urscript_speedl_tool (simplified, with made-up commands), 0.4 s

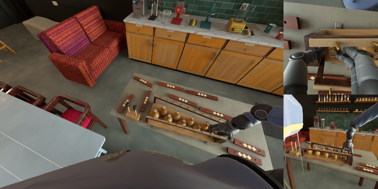R 566 840 229, -1 100 3, -94 -2 35, 28, tips 0 -26 176, 15 24 178, -15 25 178. Base. Camera 933, -1 82 58, 100 1 0

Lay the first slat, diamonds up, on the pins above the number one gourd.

speedl(in_tool([-0.001, 0.000, -0.049, 0.00, 0.00, 0.00]), a=5)
rq_move(208)
set_thumb([0.000, 0.000, 0.000])
set_index([0.000, 0.000, 0.000])
set_middle([0.000, 0.000, 0.000])
set_base([0.000, 0.000, 0.000])
